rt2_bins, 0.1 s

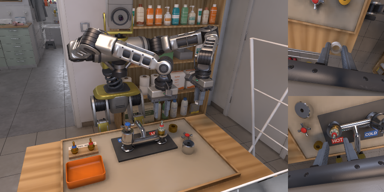R 486 59 995, 0 0 -100, 0 -100 0, 36. L 432 278 995, 0 0 -100, -100 5 0, 28. Base. Camera 1138 -274 1437, -84 33 -44, 35 94 2

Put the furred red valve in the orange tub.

0 128 128 127 128 128 128 172 128 128 128 128 128 128 254 128 128 128
